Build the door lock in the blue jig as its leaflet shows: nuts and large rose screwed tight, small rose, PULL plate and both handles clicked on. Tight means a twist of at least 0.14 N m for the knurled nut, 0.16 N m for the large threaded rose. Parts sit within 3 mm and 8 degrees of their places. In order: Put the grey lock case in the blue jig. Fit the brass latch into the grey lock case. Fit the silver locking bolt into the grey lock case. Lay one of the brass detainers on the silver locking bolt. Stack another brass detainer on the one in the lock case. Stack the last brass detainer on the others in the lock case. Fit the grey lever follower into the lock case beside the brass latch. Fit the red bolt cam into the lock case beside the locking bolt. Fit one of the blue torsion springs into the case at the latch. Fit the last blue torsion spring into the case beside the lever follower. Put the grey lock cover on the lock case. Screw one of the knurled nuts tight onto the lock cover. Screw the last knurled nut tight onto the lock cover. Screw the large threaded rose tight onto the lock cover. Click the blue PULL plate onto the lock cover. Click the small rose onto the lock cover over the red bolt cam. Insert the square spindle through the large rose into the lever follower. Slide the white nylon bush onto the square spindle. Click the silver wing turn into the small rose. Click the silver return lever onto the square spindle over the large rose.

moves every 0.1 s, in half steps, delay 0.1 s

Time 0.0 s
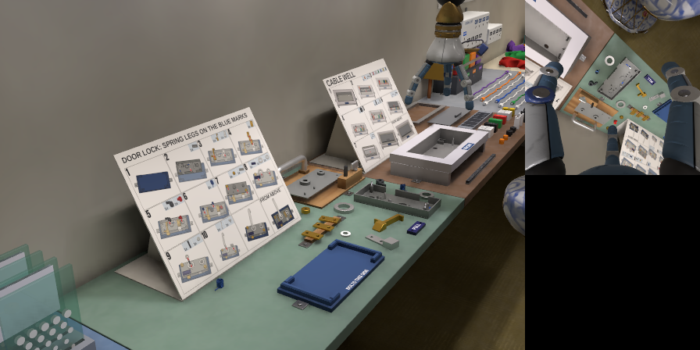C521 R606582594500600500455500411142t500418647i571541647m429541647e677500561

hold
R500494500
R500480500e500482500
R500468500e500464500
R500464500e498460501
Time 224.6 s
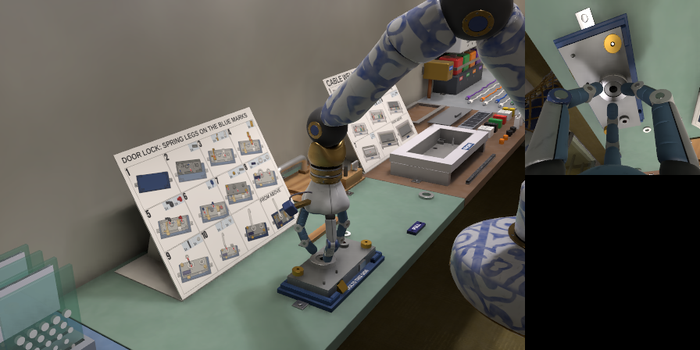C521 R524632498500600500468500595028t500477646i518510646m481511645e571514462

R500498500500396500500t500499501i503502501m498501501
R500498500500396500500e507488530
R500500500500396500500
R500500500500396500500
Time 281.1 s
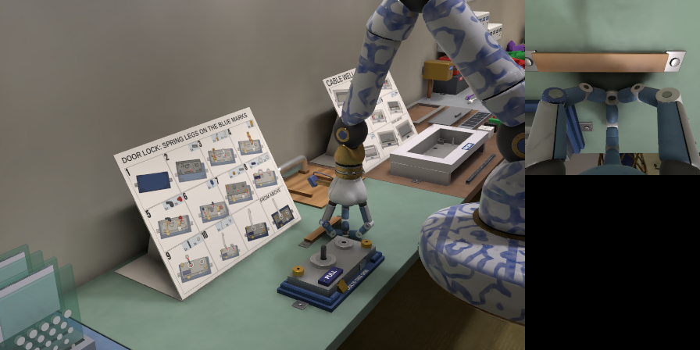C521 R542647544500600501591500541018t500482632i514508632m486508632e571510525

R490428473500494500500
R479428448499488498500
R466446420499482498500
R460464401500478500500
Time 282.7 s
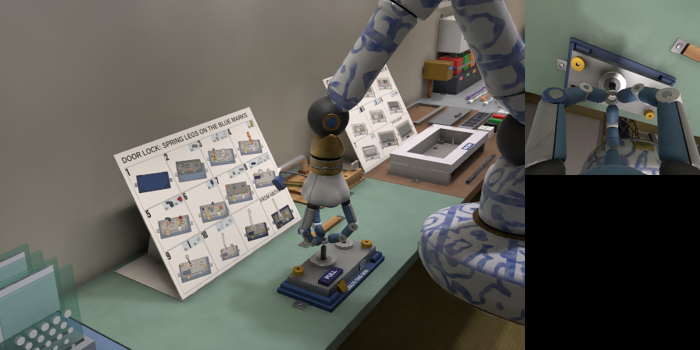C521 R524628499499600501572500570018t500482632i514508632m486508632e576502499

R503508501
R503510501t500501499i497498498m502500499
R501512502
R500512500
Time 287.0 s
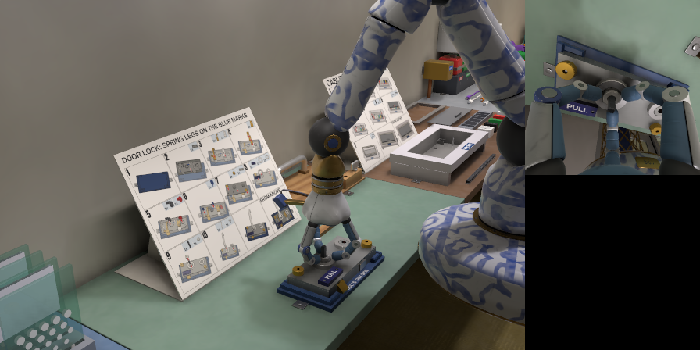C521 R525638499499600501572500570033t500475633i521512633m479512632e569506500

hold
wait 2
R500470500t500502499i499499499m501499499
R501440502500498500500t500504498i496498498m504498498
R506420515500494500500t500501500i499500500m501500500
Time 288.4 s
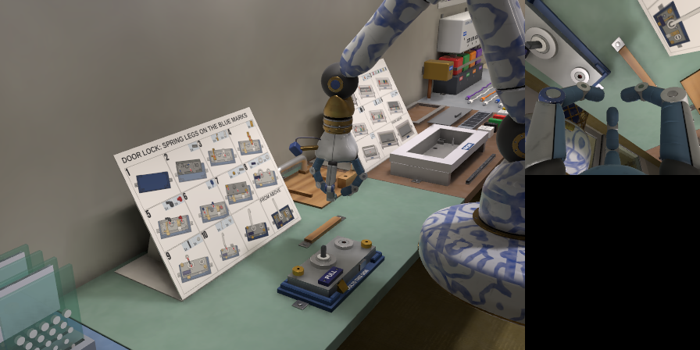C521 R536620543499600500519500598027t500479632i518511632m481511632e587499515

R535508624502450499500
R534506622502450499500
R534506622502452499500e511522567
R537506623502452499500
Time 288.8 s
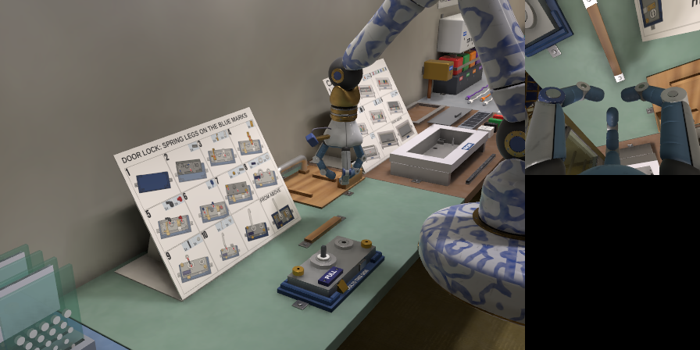C521 R543621570500600500483500599027t500479632i518511632m481511632e588503529

R535508624502452499500
R534508622502450499500
R534506622503450501500
R536506621503452501500
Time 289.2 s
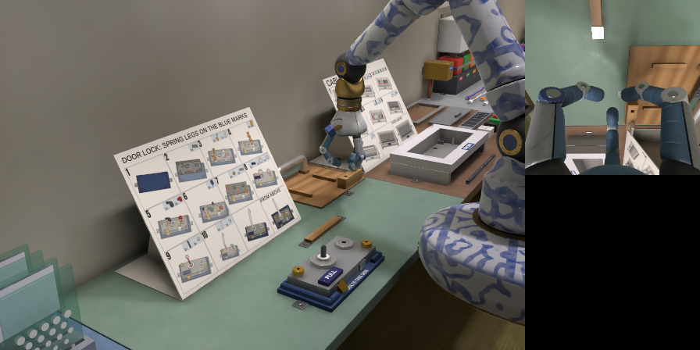C521 R550623597499600500448500586027t500479632i518511632m481511632e591511544

R535506620502452499500
R532508619502454499500
R531508613503456501500
R521516582503466501500
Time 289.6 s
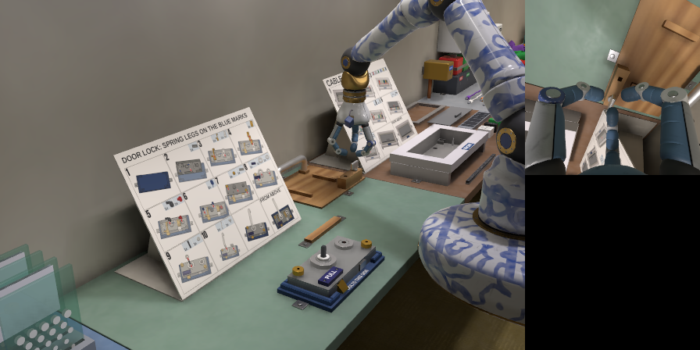C521 R557625622500600499423500564027t500479632i518511632m481511632e595523559

R513524550502480499500
R503518523502490499500
hold
hold
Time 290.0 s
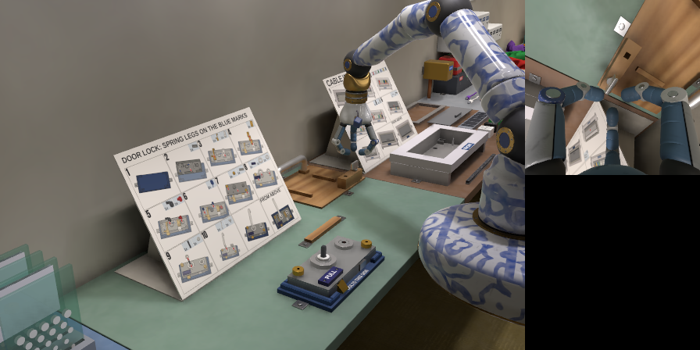C521 R558628626500600500419500558027t500479632i518511632m481511632e595529564

hold
hold
hold
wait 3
R497514499
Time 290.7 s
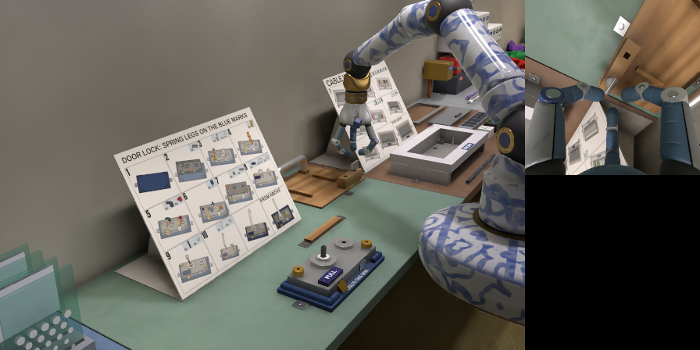C521 R558628626500600500419500558027t500479632i518511632m481511632e595528564

R495530498
R496534500
R500530500
R502528499
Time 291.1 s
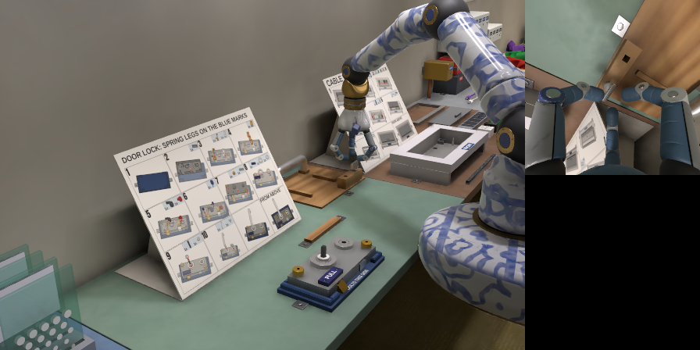C521 R557633626500600500419500558027t500479632i518511632m481511632e594532566

R500524500
R500514500
hold
hold
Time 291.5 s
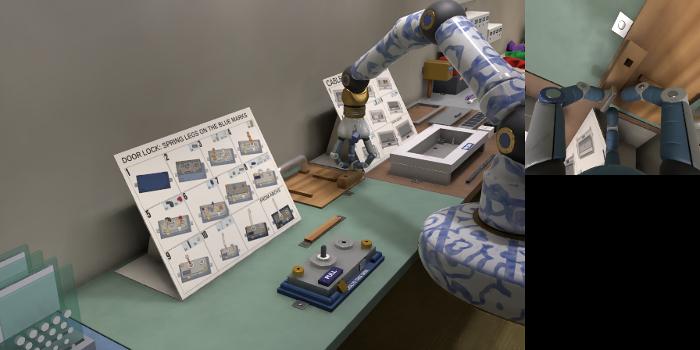C521 R557638626500600500419500558027t500479632i518511632m481511632e593533567

hold
Rt500505500i496498500m504498500
hold
Rt500505500i496497500
Rt500504500i496497500m504498500
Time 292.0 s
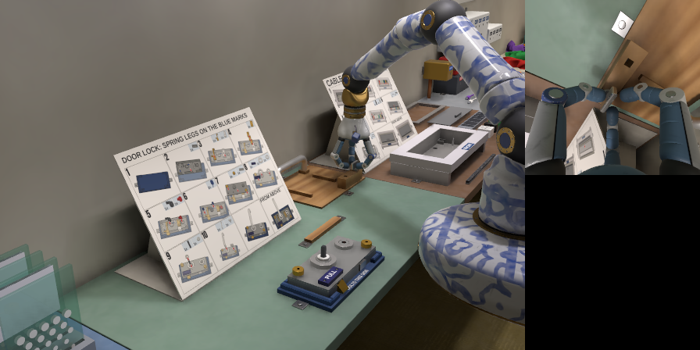C521 R557638626500600500419500558020t500483632i515509632m484509632e594533567

Ri496497500
Rt500498500i496498500m504498500
Ri496498500m504498500
Ri496498500m504498500
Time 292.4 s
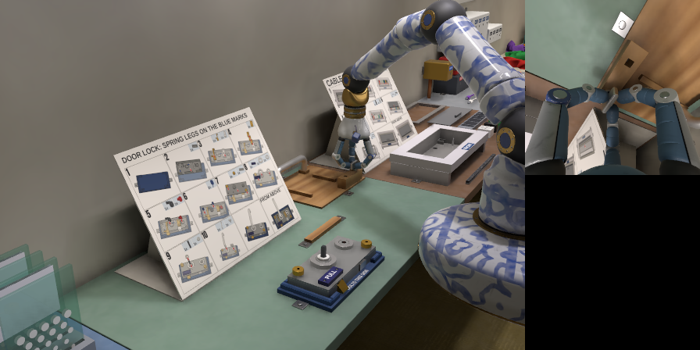C521 R557638626500600500419500558013t500483633i511506632m489507632e594533566

Ri496497500m504498500
Ri496497500m504497500
Ri496497500m504497500
Ri500500499m504497500
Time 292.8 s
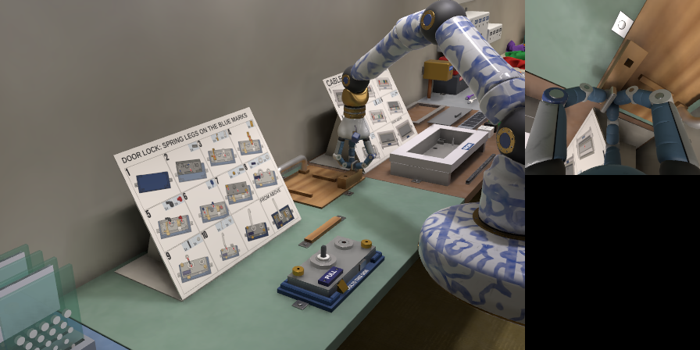C521 R557638626500600500419500558008t500482633i507504633m492505633e593533567

Rt500502499i499499498m501499499
Rt500504498i496498497m503498497
Rt500505498i493496496m505497496
Rm505497496
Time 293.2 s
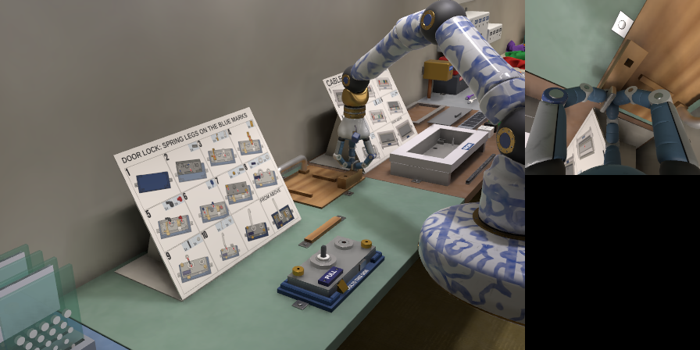C521 R557638626500600500419500558006t500483632i507504632m493504633e593533567

Rt500505498
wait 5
R503500501
hold
hold
R500472500
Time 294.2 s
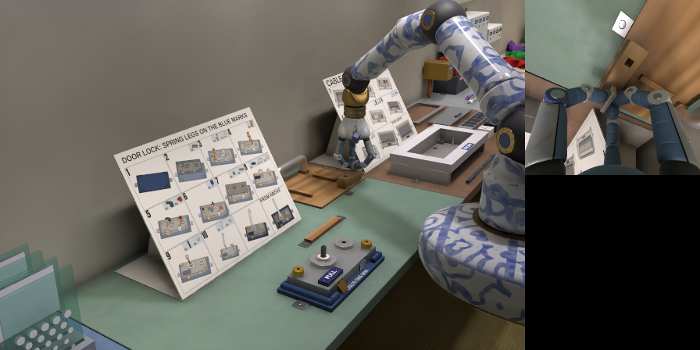C521 R557638626500600500419500558006t500484633i507504633m493504633e594533567

R500444500e513474486
R500424496
R499416489
R493412474
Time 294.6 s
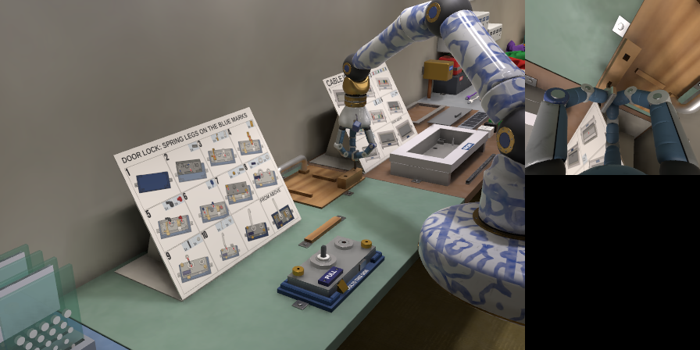C521 R557623625500600500419500558005t500484633i507504633m493504633e596526562

R490416456
R485438431
R477460408
R474484393
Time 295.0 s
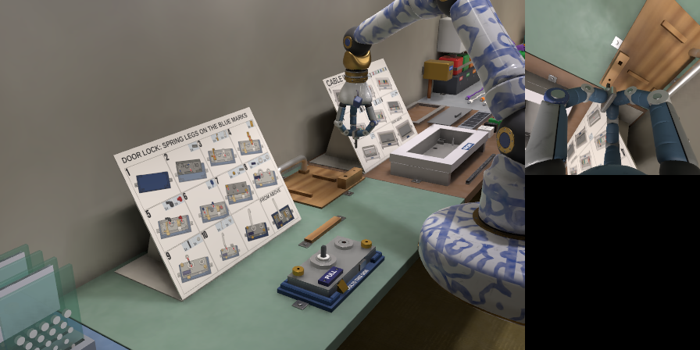C521 R554609611500600501419499558005t500484633i507504633m493504633e597513550

R475504386
R473516383498498501500
R473518383
R473518383
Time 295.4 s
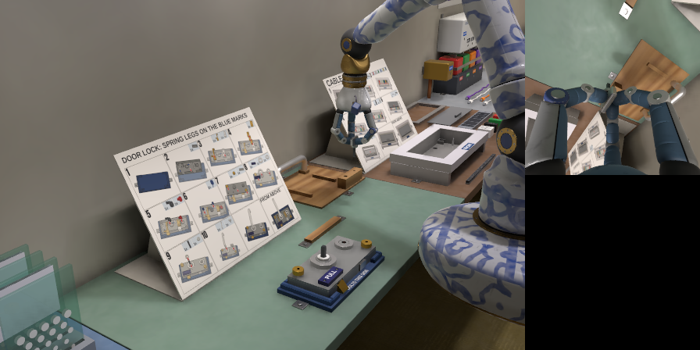C521 R549611586499600501418499558005t500484633i507504633m493504633e597504537

R473520383
R473520383497498499500
R473520383e495486462
R474518384e494490467
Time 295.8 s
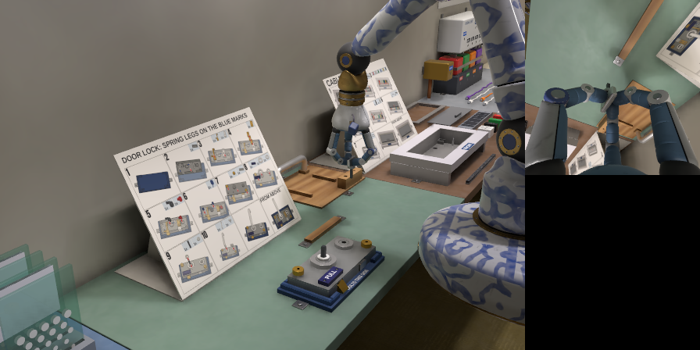C521 R544616560500600501418499557005t500484633i507504633m493504633e595500526

R474518384
R474520384
R474520384498498501500
R475518386
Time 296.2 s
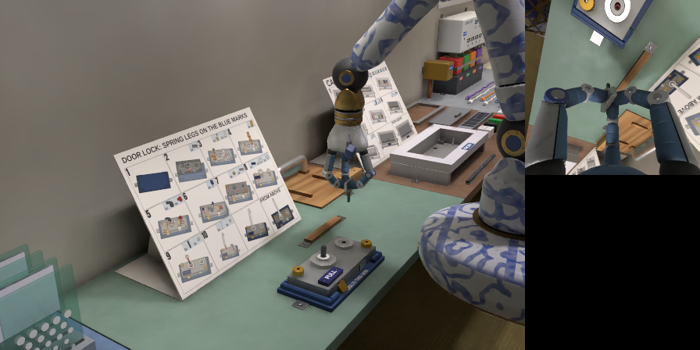C521 R539620535500600501418499557005t500484633i507504633m493504633e592498519

R477518394
R482526421
R489528454
R494518480
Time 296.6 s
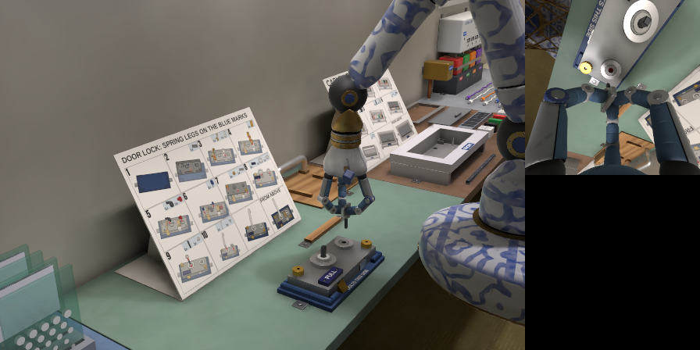C521 R536625518500600501418499557005t500484633i507504633m493504633e586499515

hold
R500500500
hold
R500500500
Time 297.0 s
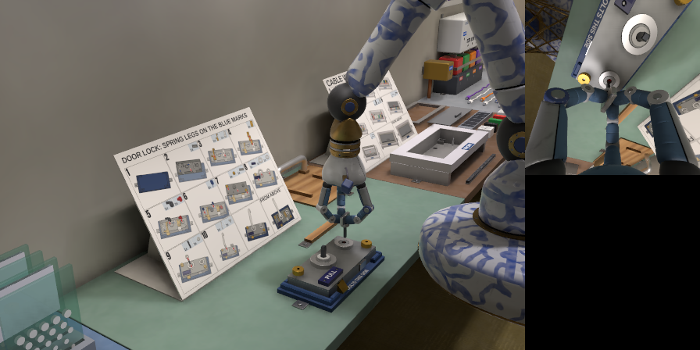C521 R535626517500600500418499557005t500484633i507504633m493504633e585500515

R500502500502502504500
R500504500504504507500
R499508498i493496495m506498496
R500512500
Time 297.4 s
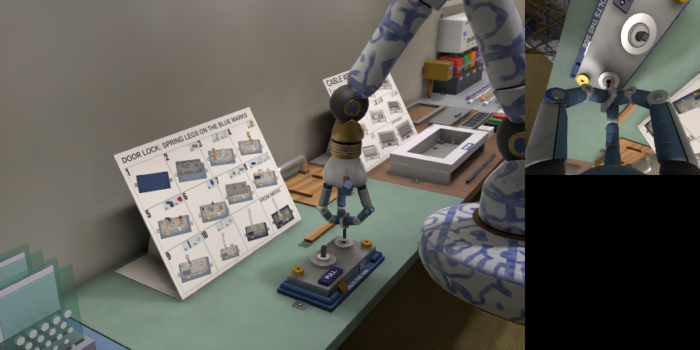C521 R535627517496600502419496558005t500484633i507504633m493504633e585499514

R500518500501500502500
R500520500
R500520500
R500520500
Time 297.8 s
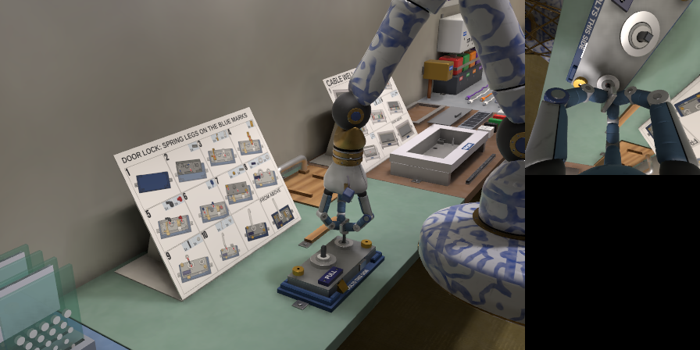C521 R535631517496600502419495558005t500484633i507504633m493505633e582501515

Rm505496495
R501502502
Ri494496495m505496496
R500500500
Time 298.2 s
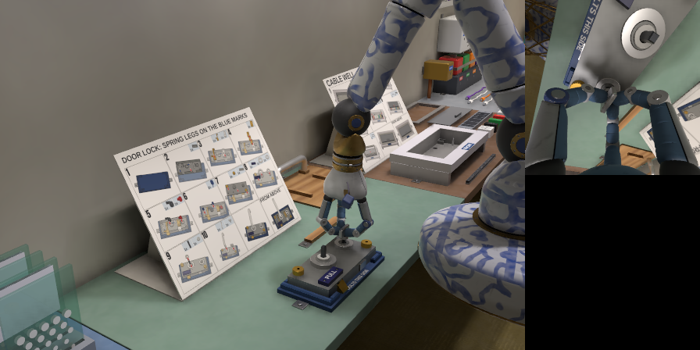C521 R535633517496600502419495558005t500484632i506504633m493504632e581502515

R500502500m505497496
R500508500500502500500
R500514500
R500512500500502500500
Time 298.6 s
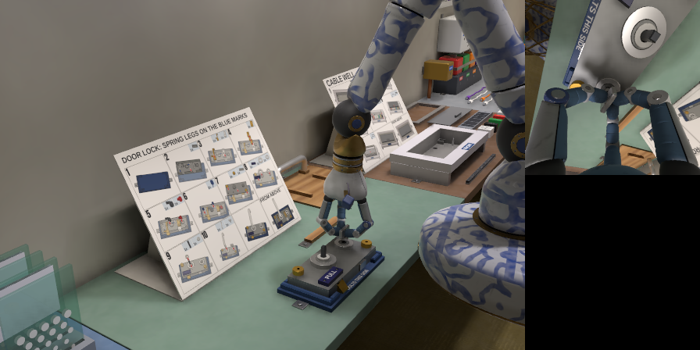C521 R535635517496600502419495559005t500484632i506504633m493504632e579502516

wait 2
Rt500506497i492495494m507496495
Rt500511493i486491487m513492488
Rt500516488i480488479m520488480
Ri480487479
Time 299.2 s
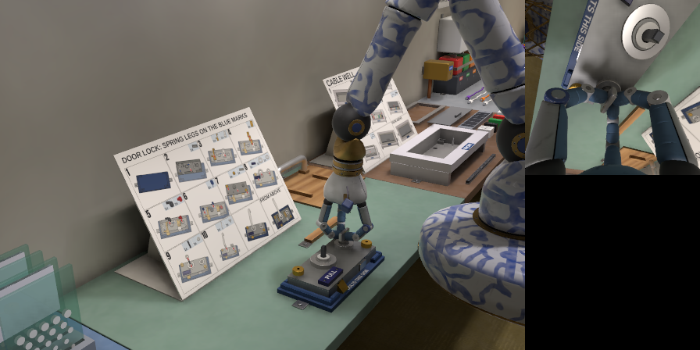C521 R535636517496600502420495559003t500485632i505504632m494504632e579503516

Rt500517488i479487479m520488480
hold
R500500500
R500506500
R500512500
R500518500
R500522500
R498520501
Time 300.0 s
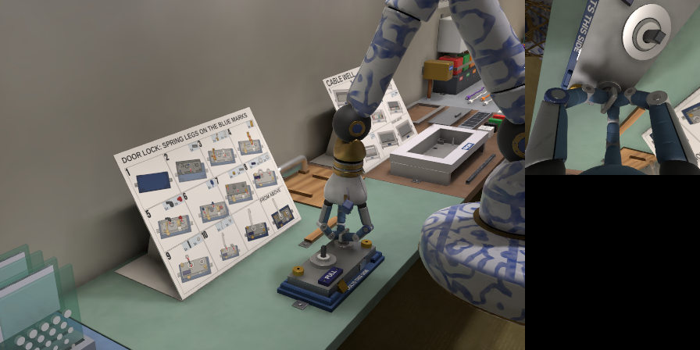C521 R535636517495600502420495559004t500485631i505505632m494505632e578503516

R498520501
hold
hold
R498522501
R498524501
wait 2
R498508501t500513494i483488484m517489485
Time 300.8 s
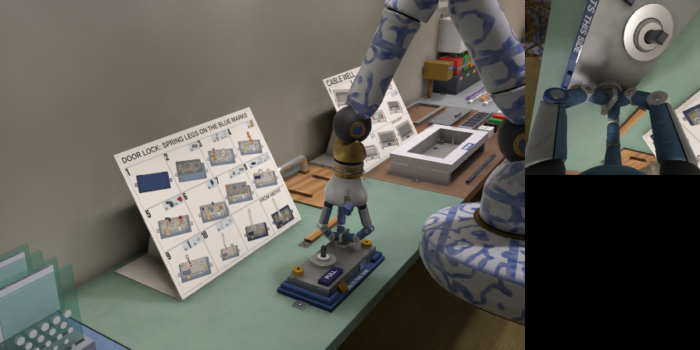C521 R535637517495600502420495559004t500485630i505505632m494505632e577503516

R498496501t500511496i486490488m514490488
R498494501t500509496i488491489m512491490
Rt500508496i489492490m511492491
Rt500508496i490493491m510493492
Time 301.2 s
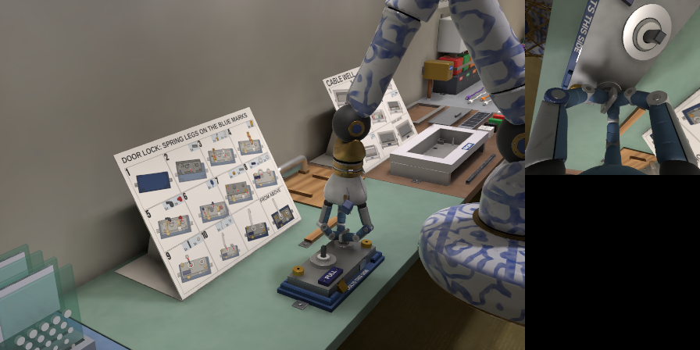C521 R535636517496600502420495559004t500484632i505504633m494504633e578503516

Rt500507496i491493492m509494492
Rm508494493
R498502501t500507497i492494493
R498504501t500506497m507495494
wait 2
Rt500503499i496497497m504498497
R500504500t500501500i499500500m501500500
Rt500499500i501501500m499501500
Rt500498500i501501500m499501500
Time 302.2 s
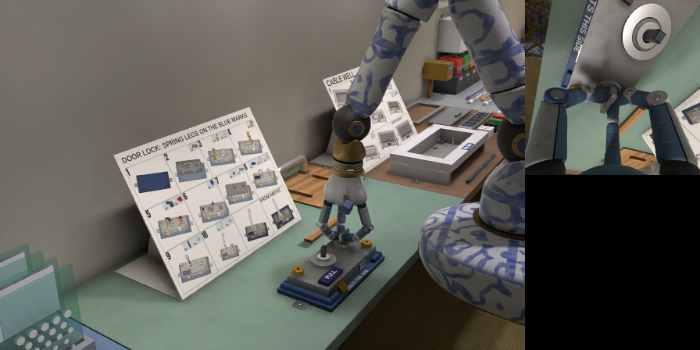C521 R535636517495600502420495559006t500483632i506505633m493505633e578503516

Rt500497500i502501500m498501500
Rt500497500i503502500m498501500
Rt500492501i513507500m489506500
Rt500491501i515508500m489506500
Rt500491501i510505500
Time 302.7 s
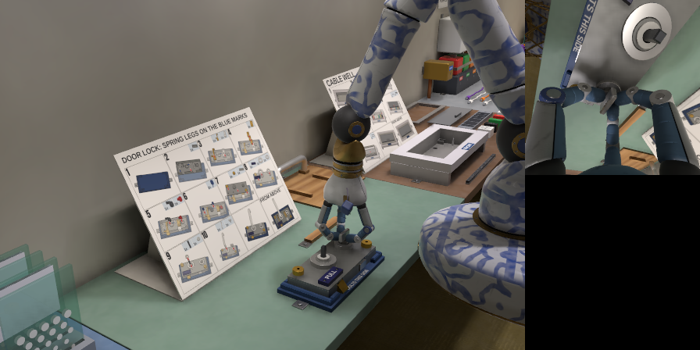C521 R535637517496600502420495559019t500477632i513508633m487508632e578503516

Rt500499500i503501500m496502500
Rt500504500m499500500
Rt500506500i499499500
Rt500505500
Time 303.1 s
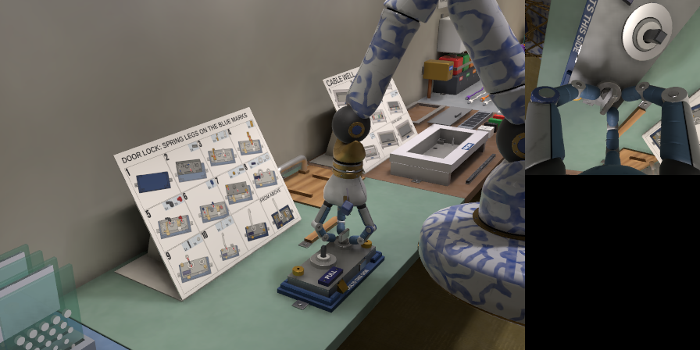C521 R535637517496600502420495559030t500475633i519511632m481511632e578503516

hold
hold
hold
R500478500
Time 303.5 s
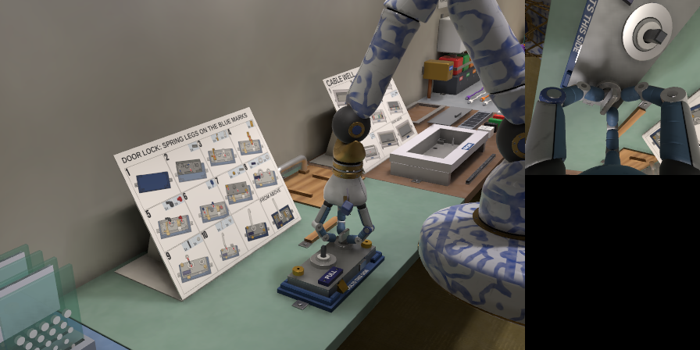C521 R535637517496600502420495559027t500479632i518511632m481511632e578503516

R500456500
R500450500
R500458500
R498476501
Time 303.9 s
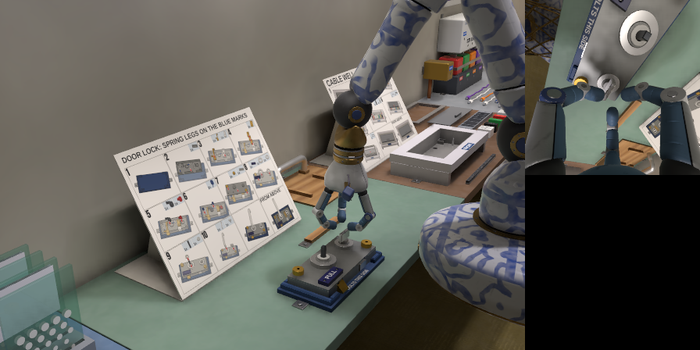C521 R535627517495600503420495559027t500479632i518511632m481511632e586499513

hold
hold
hold
Rm500500501
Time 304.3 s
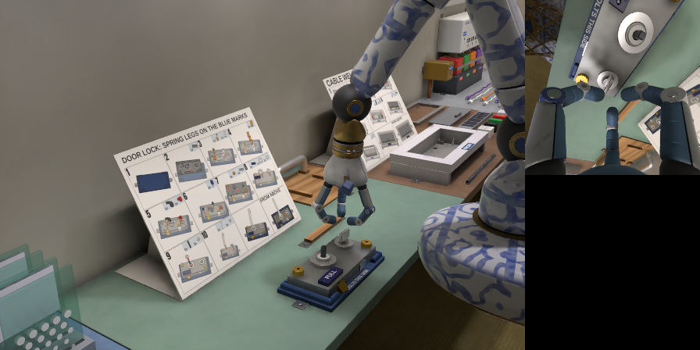C521 R535626517496600502420495559027t500479633i519511633m481511633e586499513

Rt500493506i506503506m494503506
Rt500479513i522513515m478513515
Rt500458515i537522515m463522515
Rt500452508i543525507m457525507
Ri529517500m471517500
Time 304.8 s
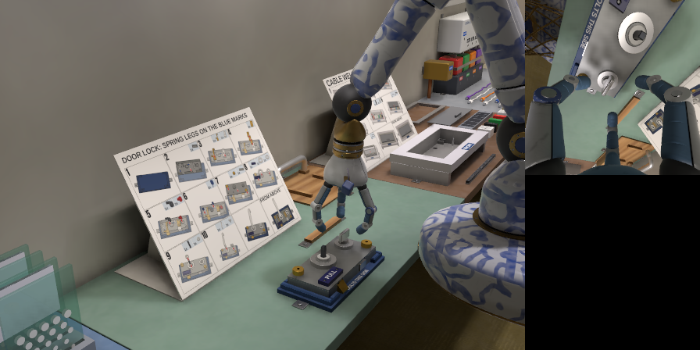C521 R535626517496600502420495559108t500439649i553531649m446531650e586499513

Rt500479497i518510497m483510497
Rt500491498
hold
hold
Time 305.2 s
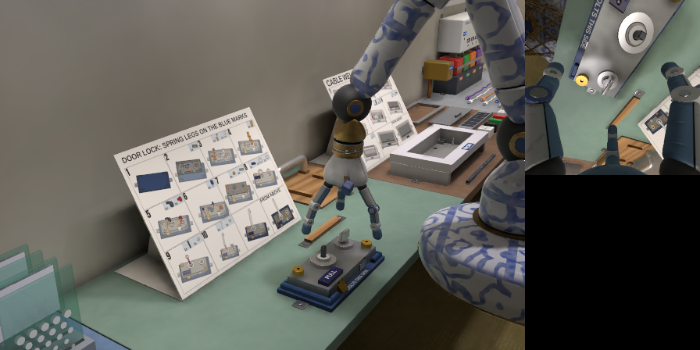C521 R535626517496600502420495559142t500418646i571541647m430541647e586499513

hold
R499478514500498500500t500506500i497498500m502499500
R495462537501494502500t500512500i493496500m507496500
R489472572502488504500t500512500i490494500m510494500
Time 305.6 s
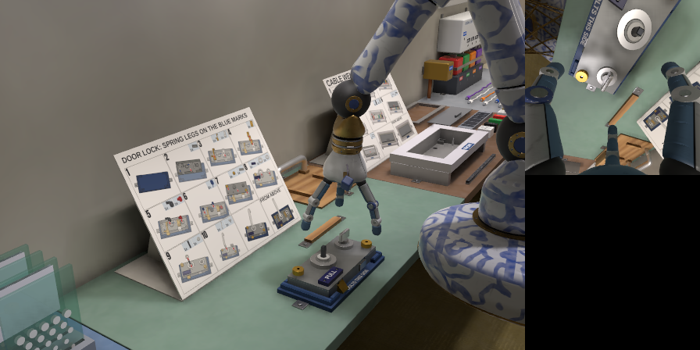C521 R535622520495600503418494558138t500424647i568539647m433539647e590498513

R482494605505484504500t500510500i490494500m509494500e501512547
R479504621506482503500t500506500i490494500m509495500
R479504625507482505500t500504500i490495500m509495500
R480504622507482505500t500504500i490494500m509495500
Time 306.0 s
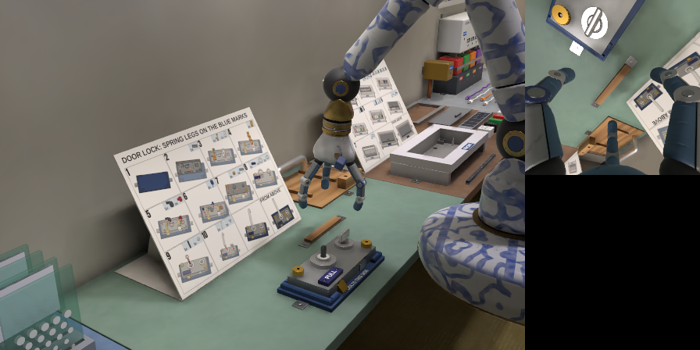C521 R530622545491600505412490546112t500435647i555532647m445532647e589501525

R480504622509480504500t500505500i490494500m509495500
R478504623509480504500t500507500i490494500m509495500
R476504624509482504500t500508500i490494500m509495500
R470504621509484504500t500508500i490494500m510494500
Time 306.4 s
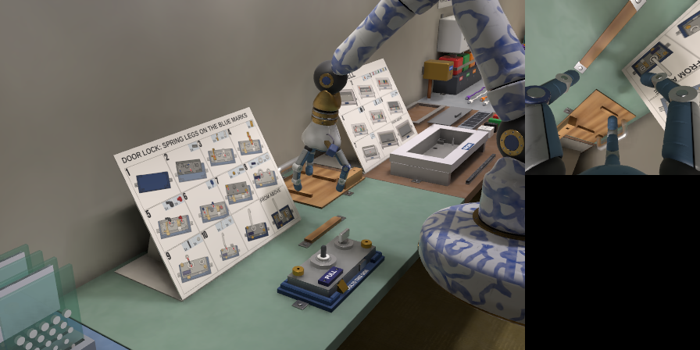C521 R524623572488599508406486532089t500443647i543525647m456526647e587508539

R462504618509484504500t500508500i490494500m510494500
R453502616507486505500t500508500i489494500m510494500
R448502614507486505500t500508500i489494500m511494500
R445504609508488502500t500511500i491495500m511493500
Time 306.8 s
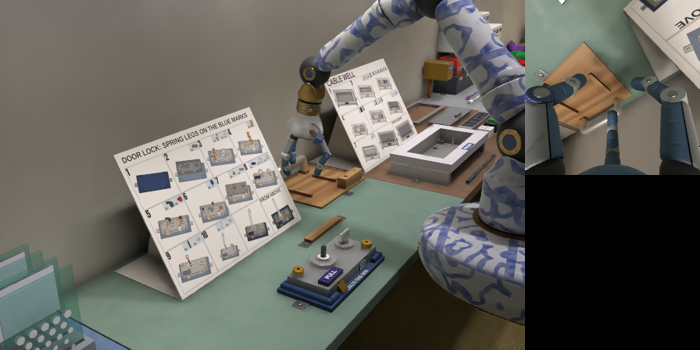C521 R514623597484598510404482521064t500453647i530517647m468519647e583521552

R446506602508490502500t500512500i495497500m505497500
R457514576506492503500t500512500i497498500m505497500
R474522544t500509500m502499500
R487514518504498503500t500503499i494497498m507496498
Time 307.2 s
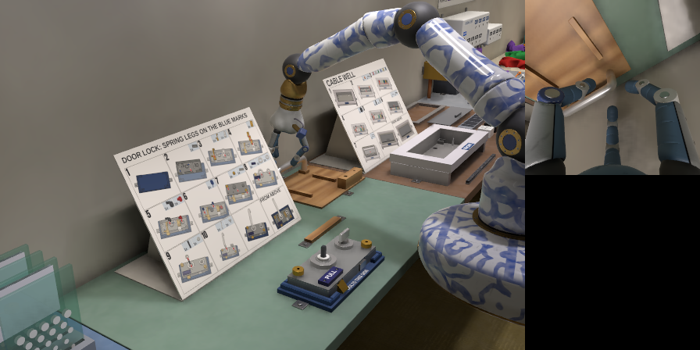C521 R505626614483598512403481514043t500468647i524514647m475514647e577535560

R494506506t500502500i499500500m501499500
Rt500502499i499499499m502499499
Rt500506499i496498498m504498498
Rt500503500i502501500m499501500
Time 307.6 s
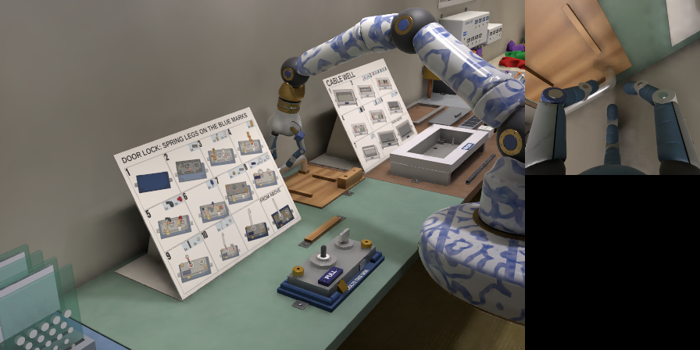C521 R505627614482598513403480514037t500471646i522513646m478513646e576536560

Rt500501500i498499500m502499500
R499508498t500500501i503502502m497502502
R498526496i502501501m498501501
R498538496499500498500
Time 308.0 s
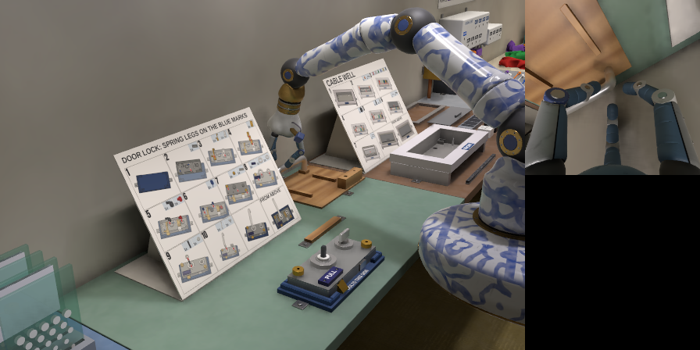C521 R504629614482597513403480514038t500472647i523513647m477513647e576537561

R499540498e496522509
R499534498e499518510
R502532499
R500524500
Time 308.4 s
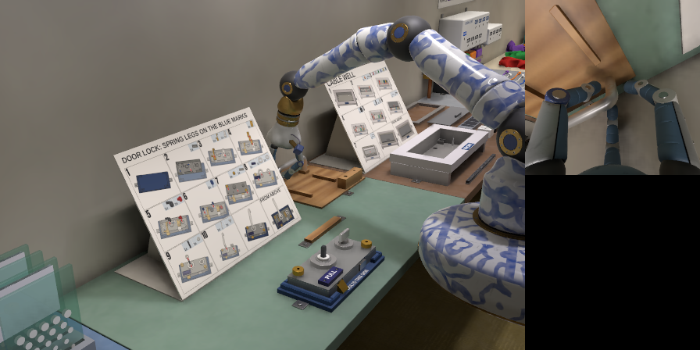C521 R504638614483598512403481514039t500472647i524514647m476514647e575541563

hold
hold
hold
Rt500505500i496497500m505497500
hold
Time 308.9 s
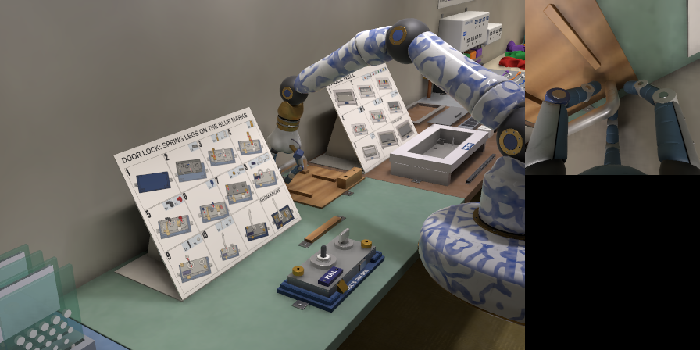C521 R504638614483598512403481514039t500473647i524514647m477514647e574542563

Rt500505500i495497500m505497500
Rt500505500i495498500m505497500
Rt500505500i495498500m505497500
Rt500505500i495497500m505497500
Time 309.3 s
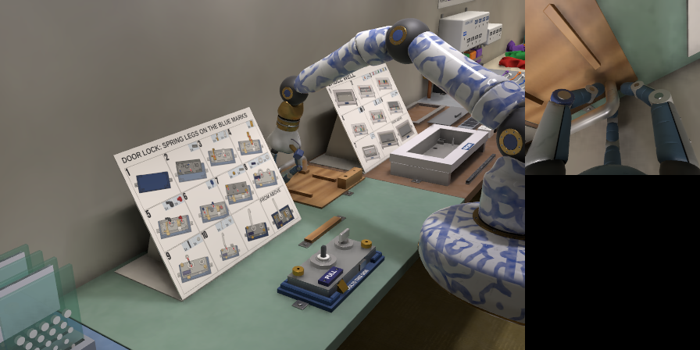C521 R504638614483598512403481514025t500480647i518510647m483510647e574542563

Rt500505500i495497500m505497500
Rt500505500i495497500m501499499
Rt500501500i495497500
Rt500506498i494496497m509495496
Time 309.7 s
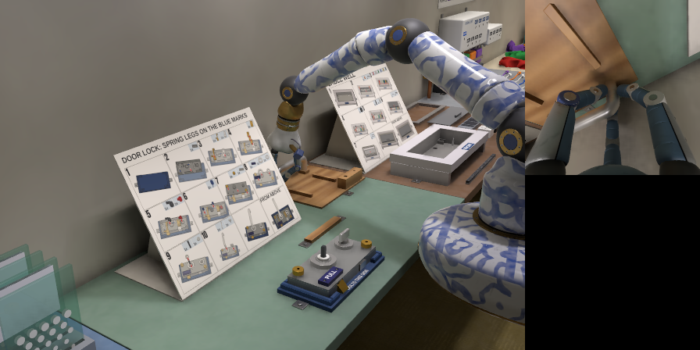C521 R504638614483598512403481514016t500484647i513508647m485509647e574542563

Rt500515492i482489488m522487488
Rt500521488i476486482m527484482
Ri477487483
R500500500i478487484m525486483
